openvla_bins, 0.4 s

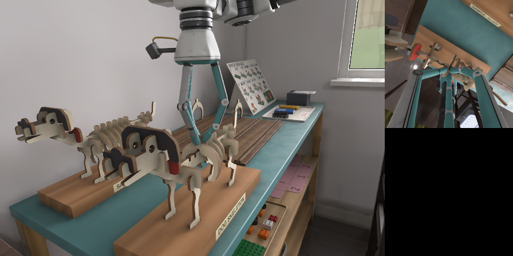R 14 19 517, 3 97 25, 53 -23 81, 3, tips 0 -9 201, 5 4 199, -5 4 200. Base. Camera 342, -5 -96 -29

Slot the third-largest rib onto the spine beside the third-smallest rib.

128 135 130 131 128 127 4 128 128 128 128 128 128 128 128 128 128 128 128
